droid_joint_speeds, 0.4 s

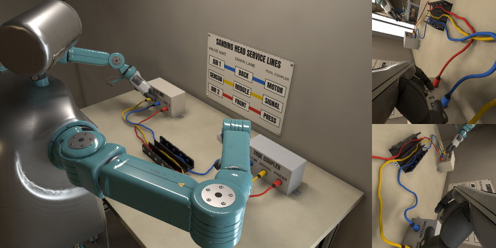R joints 103 76 -97 117 88 -39 -45, 522 -284 141, 50 -13 -85, 25 97 0, 21, tips 16 22 106, 17 71 108, 6 44 74. L joints 92 62 -96 93 112 -34 -82, 586 273 71, 53 3 -85, -5 100 0, 15, tips 17 -26 106, 17 -68 108, 6 -43 74. Torso joints 257. Base. Camera -93 -777 774, 53 64 -56, 77 -64 0

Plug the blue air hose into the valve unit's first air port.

[0.00, 0.00, 0.00, 0.00, 0.00, 0.00, 0.00, 0.78, 0.000, 0.000, 0.000, 0.000, 0.000, 0.000, 0.000, 0.000, 0.000, 0.40, 0.45, -0.10, 0.77, -0.82, -0.10, 1.26, 0.85, 0.000, 0.000, 0.000, 0.000, 0.000, 0.000, 0.000, 0.000, 0.000, 0.000, 0.000, 0.000, 0.000]
